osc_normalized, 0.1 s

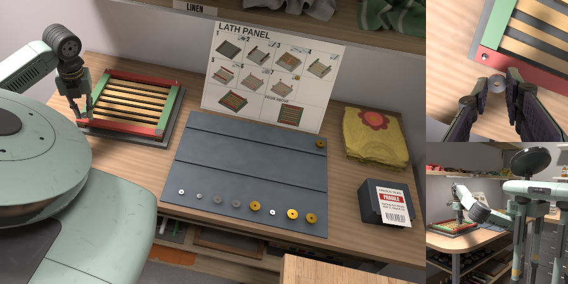R 552 209 907, 0 -1 -100, 48 -87 1, 22. Base. Camera -45 -306 1682, 62 12 -77, 28 -96 8

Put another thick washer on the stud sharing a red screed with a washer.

[-0.002, 0.025, -0.025, 0.000, 0.000, 0.000, 0.77, 0.000, 0.000, 0.000]
